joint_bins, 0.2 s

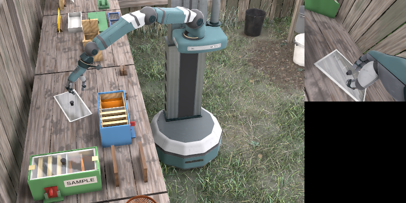R joints 67 66 45 32 0, 377 -717 93, 0 0 -100, 39 -92 0, 39, tips 15 20 124, 21 74 125, 4 74 125. Torso joints 644. Base. Camera 1960 -586 1222, -77 13 -62, 18 98 -1

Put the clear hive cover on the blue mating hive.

127 130 125 130 128 106 128 128 128 128 128 128 128 128 128 128 137 128 125
